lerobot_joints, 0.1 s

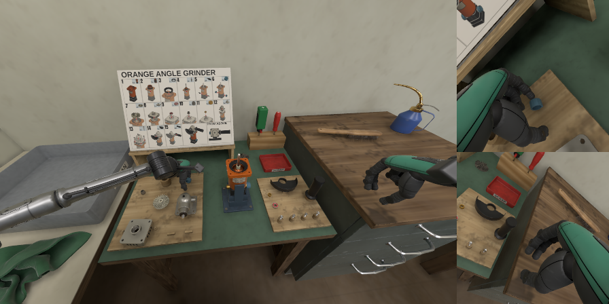R joints -24 58 49 139 67 -83 21, 378 -363 204, 0 0 -100, 100 3 0, 24, tips 15 27 125, 24 66 125, 6 66 126, -10 40 66, -22 39 59. L joints 67 50 -77 103 36 -61 60, 560 168 24, 0 0 -100, -100 4 0, 31, tips 15 -14 125, 15 -78 125, 7 -43 74, -10 -40 66, -21 -39 59. Torso joints 226. Base. Head 0 31. Camera 154 0 517, 77 0 -64, 0 -100 0
{"right_j1.pos": -23.6, "right_j2.pos": 58.1, "right_j3.pos": 49.2, "right_j4.pos": 139.1, "right_j5.pos": 66.6, "right_j6.pos": -83.4, "right_j7.pos": 21.2, "right_grip.pos": 25, "right_thumb_x.pos": 14.9, "right_thumb_y.pos": 27.2, "right_thumb_z.pos": 124.6, "right_index_x.pos": 23.7, "right_index_y.pos": 66.2, "right_index_z.pos": 125.4, "right_middle_x.pos": 6.5, "right_middle_y.pos": 65.7, "right_middle_z.pos": 125.6, "right_ring_x.pos": -9.7, "right_ring_y.pos": 40.1, "right_ring_z.pos": 65.8, "right_little_x.pos": -21.5, "right_little_y.pos": 39.2, "right_little_z.pos": 59.4, "left_j1.pos": 66.9, "left_j2.pos": 49.9, "left_j3.pos": -77.2, "left_j4.pos": 102.9, "left_j5.pos": 36.1, "left_j6.pos": -60.9, "left_j7.pos": 60.0, "left_grip.pos": 33, "left_thumb_x.pos": 15.0, "left_thumb_y.pos": -14.3, "left_thumb_z.pos": 124.7, "left_index_x.pos": 14.9, "left_index_y.pos": -78.0, "left_index_z.pos": 125.2, "left_middle_x.pos": 6.5, "left_middle_y.pos": -43.2, "left_middle_z.pos": 73.5, "left_ring_x.pos": -10.2, "left_ring_y.pos": -40.2, "left_ring_z.pos": 65.7, "left_little_x.pos": -21.4, "left_little_y.pos": -39.1, "left_little_z.pos": 59.2, "t1.pos": 226.5, "forward.pos": 0.0, "left.pos": 0.0, "turn_left.pos": 0.0, "pan.pos": 0.0, "tilt.pos": 31.4}

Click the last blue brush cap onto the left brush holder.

{"right_j1.pos": -23.6, "right_j2.pos": 58.1, "right_j3.pos": 49.2, "right_j4.pos": 139.1, "right_j5.pos": 66.6, "right_j6.pos": -83.4, "right_j7.pos": 21.2, "right_grip.pos": 25, "right_thumb_x.pos": 14.8, "right_thumb_y.pos": 27.3, "right_thumb_z.pos": 124.5, "right_index_x.pos": 23.9, "right_index_y.pos": 66.2, "right_index_z.pos": 125.7, "right_middle_x.pos": 6.5, "right_middle_y.pos": 65.9, "right_middle_z.pos": 125.7, "right_ring_x.pos": -9.7, "right_ring_y.pos": 40.1, "right_ring_z.pos": 65.8, "right_little_x.pos": -20.8, "right_little_y.pos": 39.0, "right_little_z.pos": 59.0, "left_j1.pos": 66.9, "left_j2.pos": 50.3, "left_j3.pos": -77.1, "left_j4.pos": 103.8, "left_j5.pos": 36.1, "left_j6.pos": -61.5, "left_j7.pos": 60.2, "left_grip.pos": 30, "left_thumb_x.pos": 15.0, "left_thumb_y.pos": -16.3, "left_thumb_z.pos": 124.7, "left_index_x.pos": 14.9, "left_index_y.pos": -76.0, "left_index_z.pos": 125.2, "left_middle_x.pos": 6.5, "left_middle_y.pos": -43.2, "left_middle_z.pos": 74.7, "left_ring_x.pos": -9.2, "left_ring_y.pos": -40.2, "left_ring_z.pos": 65.9, "left_little_x.pos": -21.1, "left_little_y.pos": -39.1, "left_little_z.pos": 59.2, "t1.pos": 226.5, "forward.pos": 0.0, "left.pos": 0.0, "turn_left.pos": 0.0, "pan.pos": 0.1, "tilt.pos": 31.5}
